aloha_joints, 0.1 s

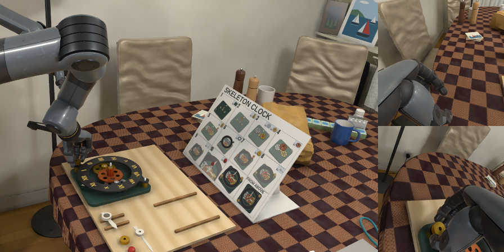R joints 106 66 -126 133 -149 31 -96, 398 -99 68, 2 -1 -100, 78 63 0, 21, tips 17 28 123, 25 65 125, 6 65 125, -13 40 67. L joints 74 94 -82 131 -126 46 -66, 496 168 175, 18 -51 -84, -87 -48 11, 13, tips 16 -26 123, 25 -67 125, 6 -43 74, -13 -40 67. Torso joints 618. Base. Camera -12 -1092 736, 59 68 -44, 79 -61 11
[1.296, 1.636, -1.428, 2.278, -2.197, 0.806, -1.146, 0.13, 0.016, -0.026, 0.123, 0.025, -0.067, 0.125, 0.006, -0.043, 0.074, -0.013, -0.040, 0.067, 1.854, 1.150, -2.193, 2.317, -2.595, 0.544, -1.676, 0.21, 0.017, 0.028, 0.123, 0.025, 0.065, 0.125, 0.006, 0.065, 0.125, -0.013, 0.040, 0.067, 0.618, 0.000, 0.000, 0.000]

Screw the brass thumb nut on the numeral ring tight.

[1.299, 1.639, -1.426, 2.279, -2.191, 0.808, -1.150, 0.14, 0.016, -0.026, 0.123, 0.025, -0.067, 0.125, 0.006, -0.043, 0.075, -0.013, -0.040, 0.067, 1.801, 1.180, -2.134, 2.327, -2.564, 0.603, -1.696, 0.16, 0.017, 0.030, 0.123, 0.025, 0.060, 0.125, 0.006, 0.066, 0.125, -0.013, 0.040, 0.066, 0.616, 0.000, 0.000, 0.000]
